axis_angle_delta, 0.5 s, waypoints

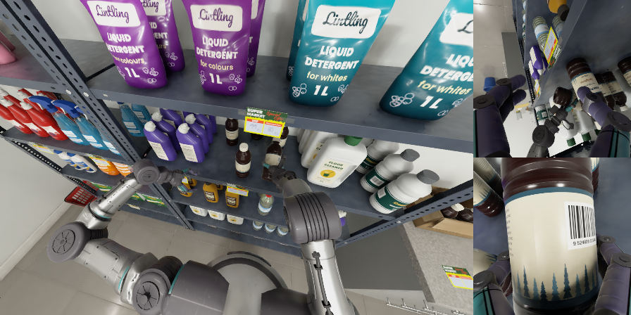R 488 -33 86, 81 25 -53, 12 -96 -27, 57, tips 0 -34 96, 8 35 97, -8 34 97. L 313 240 120, 38 -55 -74, 92 18 34, 46, tips 0 29 96, 8 -28 96, -8 -28 96. Camera 55 18 631, 61 14 -78, 23 -97 0

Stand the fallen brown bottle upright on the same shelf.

right position: -0.8 0.2 1.5; rotation: 0.01 -0.99 0.14 31.6; gripper: 4.2; thumb: 0.0 3.8 -1.3; index: 0.0 -3.4 -0.8; middle: 0.0 -3.4 -0.9
left position: 0.0 0.0 0.0; gripper: 4.6; thumb: 0.0 0.1 0.0; index: 0.0 0.0 0.0; middle: 0.0 0.0 0.0
